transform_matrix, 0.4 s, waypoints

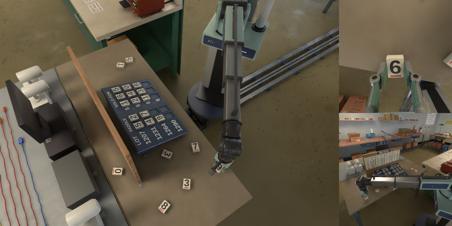R 854 253 54, 1 -1 -100, -29 -96 1, 33. Base. Camera 1271 192 1100, -47 -23 -85, -44 90 0
matrix: 0.958 -0.286 0.013 0.854 -0.286 -0.958 -0.011 0.253 0.016 0.006 -1.000 0.054; gripper: 0.033
base: 0.000 0.000 0.000

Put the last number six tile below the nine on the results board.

matrix: 0.912 -0.394 0.116 0.778 -0.388 -0.919 -0.077 0.103 0.137 0.025 -0.990 0.072; gripper: 0.023
